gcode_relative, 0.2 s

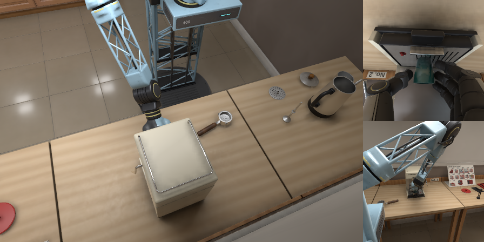R 714 -342 89, 75 1 -66, 0 100 1, 51, tips 0 -38 176, 30 36 178, 0 37 178, -30 36 178. Base. Camera 1026 -452 958, -45 23 -86, 35 93 6

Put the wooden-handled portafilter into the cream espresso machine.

G91 G1 X-1.0 Y0.3 Z1.0 A0.0 B0.0 C0.0 S66.9
M100 (thumb) 0.0 -4.9 0.0
M100 (index) 0.0 5.4 0.0
M100 (middle) 0.0 5.5 0.3
M100 (ring) 0.0 5.3 0.0
